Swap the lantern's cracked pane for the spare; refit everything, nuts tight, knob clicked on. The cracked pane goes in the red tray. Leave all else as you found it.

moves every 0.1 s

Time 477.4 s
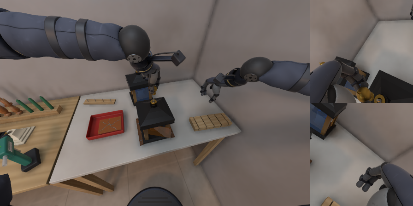C545 R562588349500600500474500597040t515519625i523574625m506574625r490540566l478539560e625533268 L495568340500600501474500403021t515472624i524436625m507436625r490457556l478458551e409513299 E500545

Lt501490498i499505499m500505498
L500504500500500501500t501486496i498507498m499507497
L500511500501500503500t501488497i499506499m500506498
L501517500501500504500t501490498i499505499m500504499
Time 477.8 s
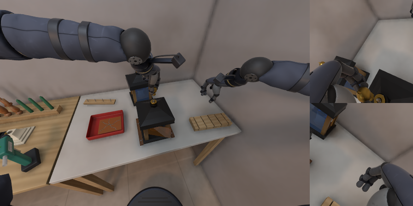C545 R562588349500600500474500597040t515519625i523574625m506574625r490540566l478539560e625533268 L495570340498600501474500403020t515472624i524436625m506436625r490457556l478458551e410513300 E500545

L501517500501500503500t501491498
L500514500501500502500t500493499i499504499
L499510499t500495499i499503499m500503499r500501501l500501501e503500501
L499507499t500496499i499502499m500502499r500501502l500501502
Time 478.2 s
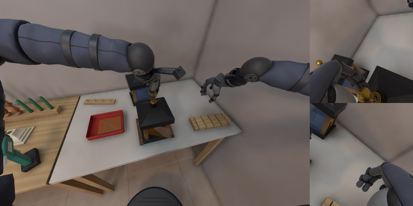C545 R562588349500600500474500597040t515519625i523574625m506574625r490540566l478539560e625533268 L495577340494600502474500403021t515472625i524436626m507436625r490457556l478458551e412514301 E500545

L500505499t500497499r500501503l500501503
L500504500i500501499m500501499r500501503l501501503
Lt501495499r500501503
L500500500t501491498i500503499m500503499r500501501
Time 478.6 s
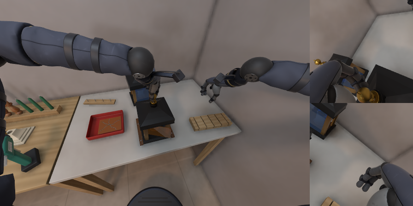C545 R562588349500600500474500597040t515519625i523574625m506574625r490540566l478539560e625533268 L495578340494600502474501403022t515473624i524436625m507436625r490459560l479460555e412515302 E500545

Lt501486497i499506499m500506498r500500499l500500499
Lt502480494i498510498m499509497r500499498l500499498
L500501500t502481494r500499497
L500503500t501485496i499508498l500499498
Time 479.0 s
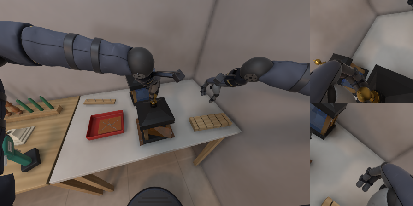C545 R562588349500600500474500597040t515519625i523574625m506574625r490540566l478539560e625533268 L495578340495600502474501403020t515471624i523436626m506436625r490458559l478459553e412515302 E500545

L500504500t501492498i500504499m500504499r500500499l500500499
Lt500501500i501500500m501500500r500501501l500501501
Lt500502500i500498500m501498500
Lt500502500i500497500m500497500
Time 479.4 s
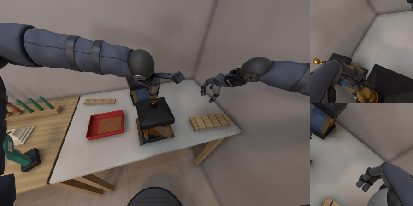C545 R562588349500600500474500597040t515519625i523574625m506574625r490540566l478539560e625533268 L495580340495600502474501403023t515473624i524435626m506436625r490459559l478460553e412516302 E500545

Lt500503500i499496500m500496500
Lt500503500i500496500m500496500
Li500497500r500500501
Lm500498500r500500502l501501502
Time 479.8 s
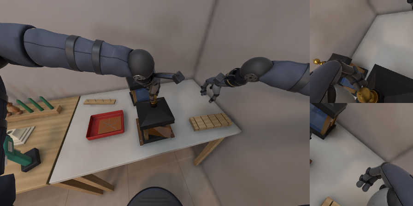C545 R562588349500600500474500597040t515519625i523574625m506574625r490540566l478539560e625533268 L495580340495600502474501403030t515476624i524431626m506431625r490459559l478460553e412516302 E500545

Lr500502503l501501504
Lr500502503
Lr500501503l500500503
hold
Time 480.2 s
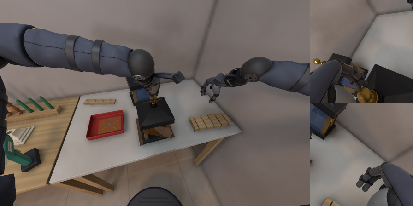C545 R562588349500600500474500597040t515519625i523574625m506574625r490540566l478539560e625533268 L495580340495600502474501403032t515477624i524430626m506430625r490461564l478461558e412516302 E500545

Lr500500502l500500502
Lr500500502
hold
L500497500r500499501
L500492500499500498500r500499501
L499487500498500496500
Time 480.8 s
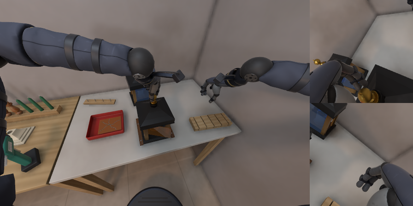C545 R562588349500600500474500597040t515519625i523574625m506574625r490540566l478539560e625533268 L495578340496600502474500403032t515477624i524430626m506430625r490460566l478461559e412515302 E500545

L499486500498500496500
L499489501499500497500
hold
hold
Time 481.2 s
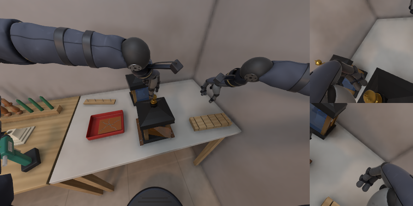C545 R563588349500600500474500597040t515519625i523574625m506574625r490540566l478539560e626533268 L495574340500600500474500403032t515477624i524430626m506430625r490460566l478461559e409515301 E500545

L500500500
Lt500491500i500506500m500505500
Lt500489500
Lt500495500i500507500m500505500
